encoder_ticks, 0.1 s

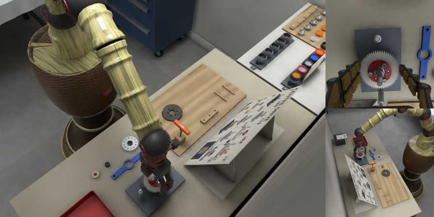R joints 20 34 27 69 0 50 79, 678 -231 73, 0 0 -100, -99 15 0, 88. Torso joints 248. Base. Camera 908 -507 1039, -34 45 -83, 79 61 1
2272,2430,2359,2835,2046,2614,2945,88,248,0,0,2048

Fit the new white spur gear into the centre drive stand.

2272,2429,2359,2835,2048,2613,2943,99,248,0,0,2048
